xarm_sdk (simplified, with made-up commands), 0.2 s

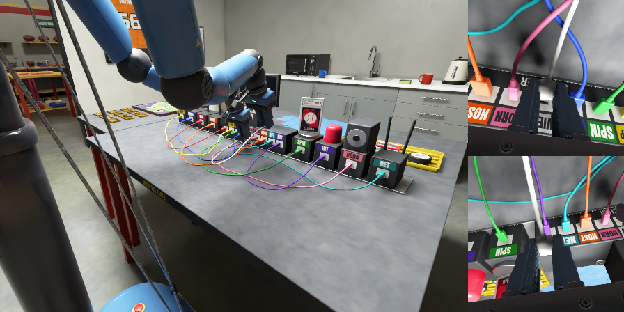R 567 -75 150, 43 0 -90, -1 100 0, 19. L 619 74 61, 42 0 -91, -1 100 0, 19. Base. Camera -102 -586 377, 65 66 -39, 71 -71 -1
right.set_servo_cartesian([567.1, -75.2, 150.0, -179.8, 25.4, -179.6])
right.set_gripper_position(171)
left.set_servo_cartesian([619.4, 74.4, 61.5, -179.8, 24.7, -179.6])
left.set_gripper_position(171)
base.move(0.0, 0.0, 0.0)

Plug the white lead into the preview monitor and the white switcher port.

right.set_servo_cartesian([567.1, -75.2, 150.0, -179.9, 25.4, -179.6])
right.set_gripper_position(0)
left.set_servo_cartesian([624.6, 74.3, 61.1, -180.2, 24.4, -179.8])
left.set_gripper_position(0)
